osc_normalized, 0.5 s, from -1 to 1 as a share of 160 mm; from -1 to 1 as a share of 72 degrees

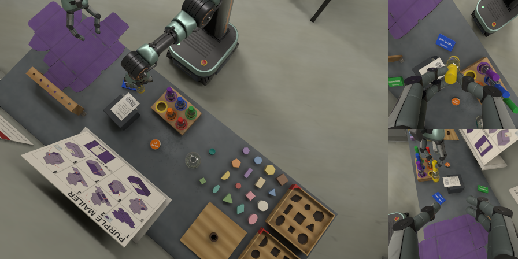R 665 -76 332, 37 57 -73, 92 -29 25, 48, tips 0 -33 145, 12 33 146, -12 32 146. L 682 158 217, 2 -16 -99, -75 65 -13, 10, tips 0 12 143, 12 -17 146, -12 -12 145. Base. Camera 838 569 1303, -13 -10 -99, -62 78 0

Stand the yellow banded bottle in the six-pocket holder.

[0.000, 0.003, 0.000, 0.000, 0.000, 0.000, 0.23, 0.000, 0.000, 0.000, 0.000, 0.000, 0.000, 0.000, 0.000, 0.000, -0.052, 0.513, -0.195, 0.106, 0.010, -0.044, 1.00, 0.000, 0.000, 0.000, 0.000, 0.008, -0.006, 0.000, 0.000, 0.000, 0.000, 0.000, 0.000]
